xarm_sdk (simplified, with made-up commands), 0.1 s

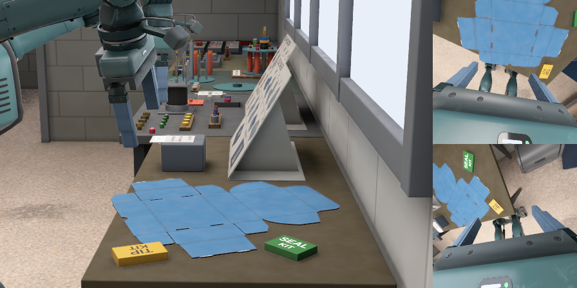R 360 -396 1092, 18 22 -96, -38 -88 -28, 110. L 442 38 1061, 0 0 -100, 0 -100 0, 110. Base. Camera 254 -1442 1305, 20 95 -23, 98 -21 0
right.set_servo_cartesian([360.2, -395.7, 1091.6, -163.8, -4.2, -24.7])
right.set_gripper_position(850)
left.set_servo_cartesian([441.6, 37.9, 1060.9, 179.9, 0.0, 0.0])
left.set_gripper_position(850)
base.move(0.0, 0.0, 0.0)

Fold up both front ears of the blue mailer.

right.set_servo_cartesian([363.5, -399.1, 1074.5, -158.3, -2.1, -27.9])
left.set_servo_cartesian([441.8, 37.8, 1061.2, 179.9, 0.0, 0.0])
base.move(0.0, 0.1, 0.0)
